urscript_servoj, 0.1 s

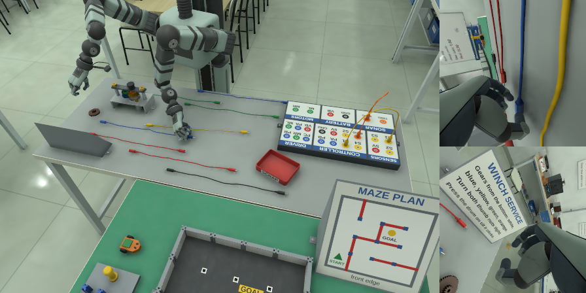R joints 134 23 52 96 67 4 -33, 578 -210 184, 2 -34 -94, 100 5 0, 14, tips 15 21 90, 14 58 91, 5 37 62, -9 34 55. L joints 121 -14 25 116 69 4 24, 438 248 9, -19 67 -72, -96 -27 0, 14, tips 14 -21 91, 15 -58 91, 5 -36 62, -9 -34 55. Torso joints 645. Base. Camera 1129 897 925, -56 -40 -73, -53 85 -5
servoj([2.3408, 0.4064, 0.9083, 1.6743, 1.1717, 0.0669, -0.5744]) # right
rq_move(210) # right
set_thumb([0.015, 0.021, 0.090]) # right
set_index([0.014, 0.058, 0.091]) # right
set_middle([0.005, 0.037, 0.062]) # right
set_ring([-0.009, 0.034, 0.055]) # right
servoj([2.1078, -0.2490, 0.4344, 2.0307, 1.2031, 0.0676, 0.4190]) # left
rq_move(211) # left
set_thumb([0.014, -0.021, 0.091]) # left
set_index([0.015, -0.058, 0.091]) # left
set_middle([0.005, -0.036, 0.062]) # left
set_ring([-0.009, -0.034, 0.055]) # left
set_torso([0.645])
set_base([0.000, 0.000, 0.0000])

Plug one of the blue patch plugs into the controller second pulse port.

servoj([2.3414, 0.4069, 0.9085, 1.6757, 1.1721, 0.0673, -0.5736]) # right
servoj([2.0813, -0.2564, 0.4222, 2.0162, 1.2015, 0.0789, 0.4284]) # left
rq_move(212) # left
set_thumb([0.014, -0.020, 0.091]) # left
set_ring([-0.009, -0.033, 0.055]) # left
